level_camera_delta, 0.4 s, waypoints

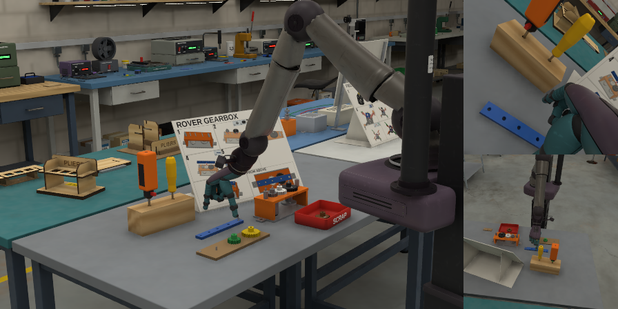R -45 580 1723, 0 100 0, -75 0 66, 69, tips 15 -11 123, 16 102 125, 6 43 79, -10 40 66, -22 39 59. Base. Camera 1523, 0 24 97, 100 2 0

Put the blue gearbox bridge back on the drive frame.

R500500500500500500498t500501501i500499500m500501496r500500499l500500500 B500500500
